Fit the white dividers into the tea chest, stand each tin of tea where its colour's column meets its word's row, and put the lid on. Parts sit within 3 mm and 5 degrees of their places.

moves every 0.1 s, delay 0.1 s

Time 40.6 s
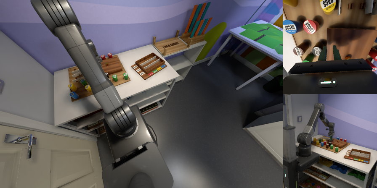C559 R396658410501600500451500587020e421534348

R448500484500502501500
R448500484500502501500
R449500484500502500500
R451502484500502500500
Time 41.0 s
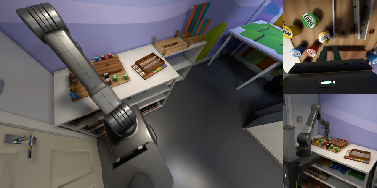C559 R374658403500600500454500589020e410538344

R457508487
R467514490500501501500
R482515494
R494511497
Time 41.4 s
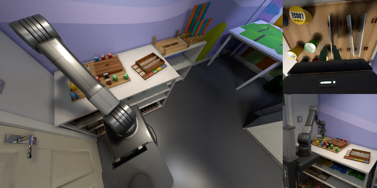C559 R355662398501600500456500590020e400545341

R500506499
hold
hold
hold
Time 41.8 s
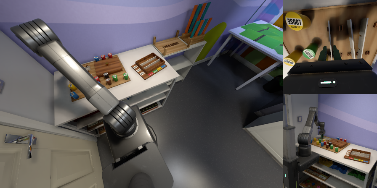C559 R353665397500600500456500590020e398548341

hold
hold
R503499500
R503499501
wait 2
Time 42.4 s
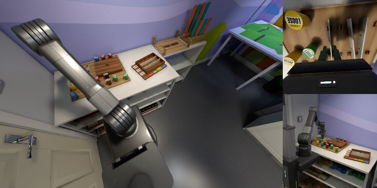C559 R354665397500600500456500590020e399547341

R501499499
hold
R501503500
R500508501
R500513501500501500500
R501516501
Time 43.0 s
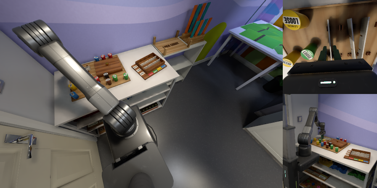C559 R353668398500600500456500590020e398549342

R501514500
R501510500
R501505499
hold
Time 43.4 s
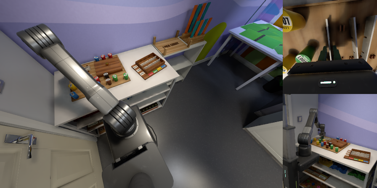C559 R353673398500600500457500590020e396552343

hold
R501499500500500500480
hold
hold
hold
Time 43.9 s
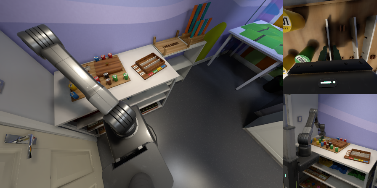C559 R353674398500600500457500590019e396553343

hold
hold
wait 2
R501491499
R501482499
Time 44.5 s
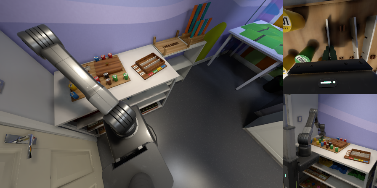C559 R353673398500600500457500590003e396553343

R502470499
R505464501
R518465506500503501500
R533474511500507501500
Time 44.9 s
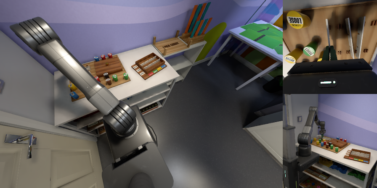C559 R355661398500600500457500590003e400546341

R546484515500510500500
R551492517500511500500
R552497518500512501500
R553499518500512501500
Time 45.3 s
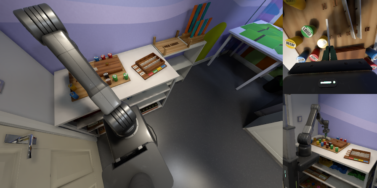C559 R373655405499600500471499596003e410538343

R553500518500511500500
R553499518501511500500
R552499518501512500500
R552499518500512500500
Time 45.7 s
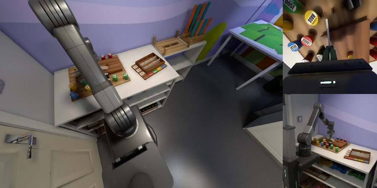C559 R396655413498600501488499599003e422534348

R552499518500511500500
R553499518500511500500
R553499517501512501500
R552500517501512501500
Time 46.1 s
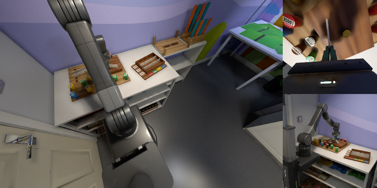C559 R418655421497600501505499600003e433533354

R552500518500512500500
R551499518500511500500
R551499517500511500500
R552499517501512500500
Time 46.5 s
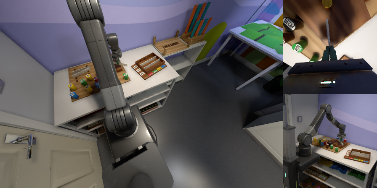C559 R443655430496600502524499597003e447534360

R552499518501512500500
R552499518500511501500
R552499517500511501500
R552499517501512500500
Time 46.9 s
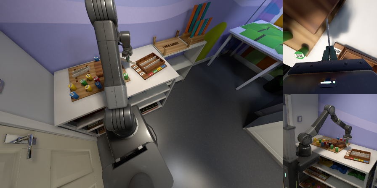C559 R462655438495600503539499592003e456536364

R551499517501512500500
R551500517500512500500
R551499518500512500500
R551499518500511500500
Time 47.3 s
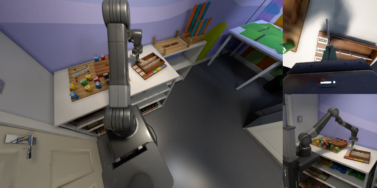C559 R487655447495600504557500582003e471543371

R551499517501511500500
R551499517501512500500
R551499517501512500500
R550499517500511500500
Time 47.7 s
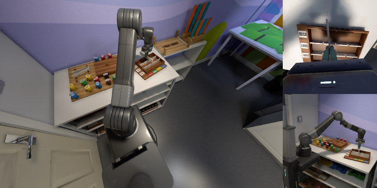C559 R507655454496600505568500573003e480549375

R545501515500510501500
R536505512501508500500
R522508506501505500500
R509508502
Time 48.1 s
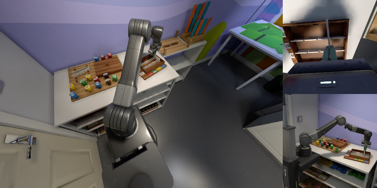C559 R524657460495600505577500563003e490560379

R502505500
hold
hold
hold
hold
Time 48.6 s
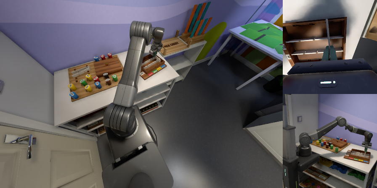C559 R526659461495600506578500563003e492563380

hold
R498499498
hold
R498499498
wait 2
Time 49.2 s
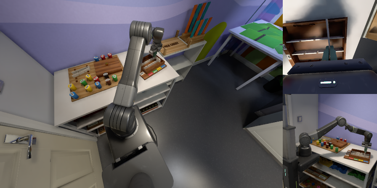C559 R525659460495600506578500563003e491563380

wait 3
R500504498
R500510498
R501510497
R501505497
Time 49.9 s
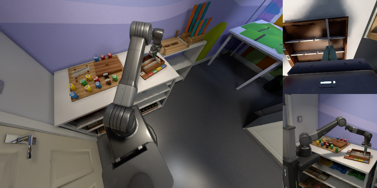C559 R525661460495600505578500563003e491563381

R501504497498500498500
R500507498496500496500
R499511500496500496500
R499513500497500498500
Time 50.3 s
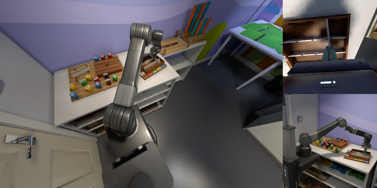C559 R526665460498600503578500563003e491566382

R499512499
R499510499500500499500
R499507498
R499504498
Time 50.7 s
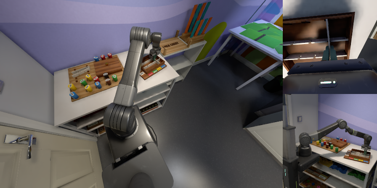C559 R525670460500600500578500563003e490571384

R500501499
hold
hold
R500499499500500500517
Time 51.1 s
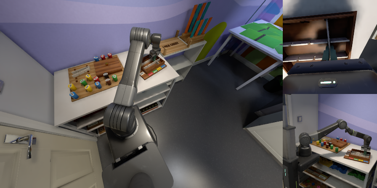C559 R525672460500600500578500563003e490571384

hold
hold
R499499499
hold
hold
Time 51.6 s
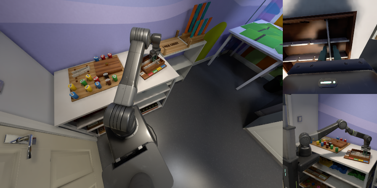C559 R525672460500600500578500563020e491571384

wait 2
R500491498
R499483498
R496472498500501500500
R490467497500502500500
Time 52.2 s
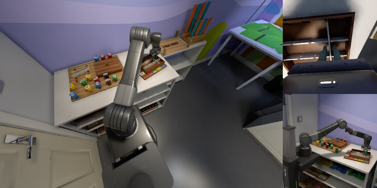C559 R525668460500600500578500563020e490569383

R475470493500505500500
R458480489500510500500
R448490487500513500500
R446496486500513500500
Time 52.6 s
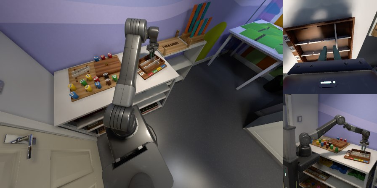C559 R515657458500600500583500556020e484558379

R446499486500513500500
R446499486500513500500
R446499486500513500500
R446499486500513501500
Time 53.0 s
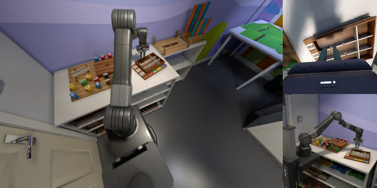C559 R492656452501600500592499539020e472549375

R446499486500513501500
R446499487500513500500
R445499486500513500500
R445499487500513500500
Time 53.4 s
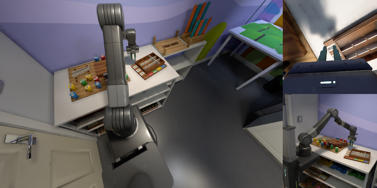C559 R469657446501600500598499520020e459544371

R446499486500513501500
R446499486500513501500
R446498487500513500500
R445499487500513500500
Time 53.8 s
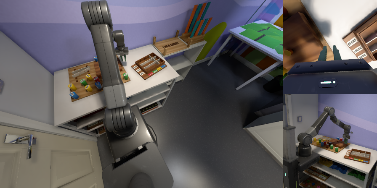C559 R446656441500600500600500501020e447541367

R446500486500513500500
R446499486501513501500
R446499486501514501500
R446499487500514500500
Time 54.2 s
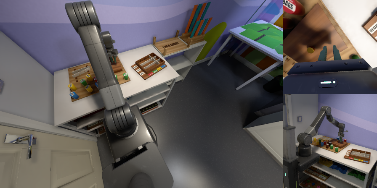C559 R420656435500600500598500479020e432541362

R446500487500513500500
R446500487500513501500
R447499486500513501500
R447499487500513500500
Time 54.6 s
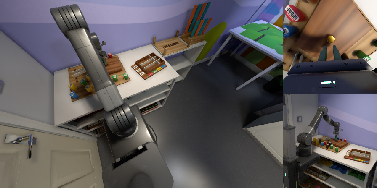C559 R399657430500600500592500462020e423543359

R446499487500513500500
R446499487500513501500
R447500487500513501500
R447500487500513501500
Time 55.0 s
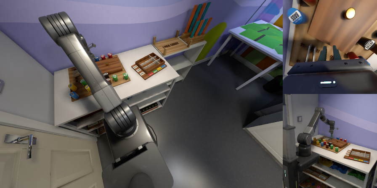C559 R376656424501600500583499444020e412548355

R447502487500513500500
R449504487501513500500
R457511489501511501500
R468517492500509501500
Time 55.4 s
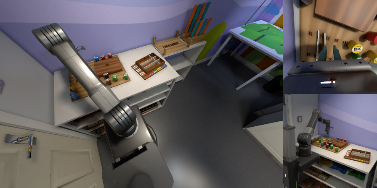C559 R353658419501600500571499429020e400556351

R483517496500506501500
R494513498
R500506499
R501502499500500500500
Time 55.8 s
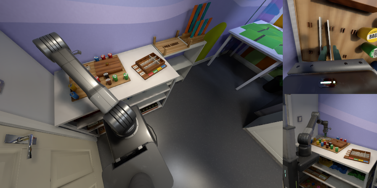C559 R344664416500600500564500423020e395564350

hold
hold
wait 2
R503498501
R504498501
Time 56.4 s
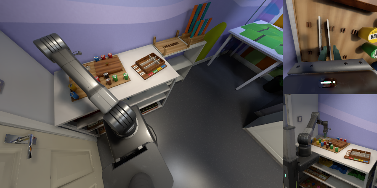C559 R344665416500600500564500423020e394564351

hold
hold
R501509500
R501518500500501500500
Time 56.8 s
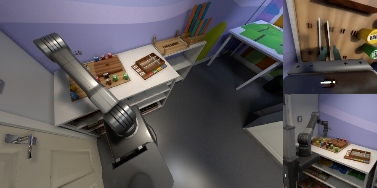C559 R344665417500600500564500423020e395564351

R502521500
R501516499
R501509499
hold
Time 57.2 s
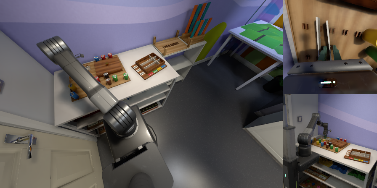C559 R345673417500600500563500422020e393568352

hold
R502499500500500500480
hold
hold
hold
